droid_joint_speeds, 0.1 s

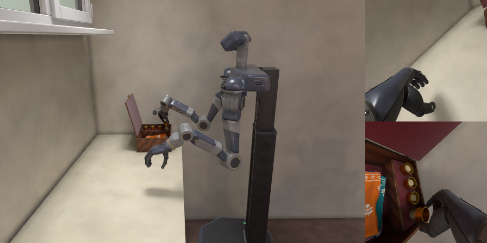R joints 10 35 -6 80 -37 -97 23, 527 -381 929, -30 -29 -91, 70 -72 0, 22, tips 14 21 124, 15 71 126, 6 45 62, -10 43 56, -22 42 50. L joints 70 11 -40 115 29 -80 -24, 448 338 932, 18 -1 -98, -98 3 -18, 49, tips 15 -15 125, 21 -79 125, 4 -79 125, -13 -80 121, -28 -82 109. Torso joints 614. Base. Camera 173 1579 1542, 11 -95 -29, -99 -12 0

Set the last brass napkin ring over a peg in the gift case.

[0.02, -0.02, 0.01, 0.00, 0.01, 0.03, 0.00, 0.93, 0.000, 0.000, 0.000, 0.000, 0.000, 0.000, 0.000, 0.000, 0.000, 0.000, 0.000, 0.000, 0.000, 0.000, 0.000, 0.00, 0.00, 0.00, 0.00, 0.00, 0.00, 0.00, 0.49, 0.000, 0.000, 0.000, 0.000, 0.000, 0.000, 0.000, 0.000, 0.000, 0.000, 0.000, 0.000, 0.000, 0.000, 0.000, 0.000, 0.000, 0.000, 0.00]
